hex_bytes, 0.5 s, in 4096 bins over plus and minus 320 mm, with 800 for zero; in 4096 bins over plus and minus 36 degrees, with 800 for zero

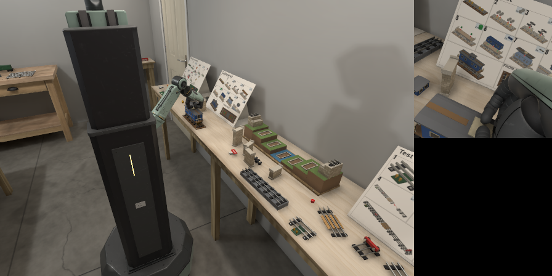R -98 596 1444, -16 95 28, 89 2 45, 0, tips 23 43 127, 25 68 130, 8 52 90, -13 49 80. Base. Camera 692, -1 50 87, 100 1 0

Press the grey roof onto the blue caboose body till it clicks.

7DD7F7851800800800FFF80A8377E980D7C97E48017F97CF8008007DA800800800
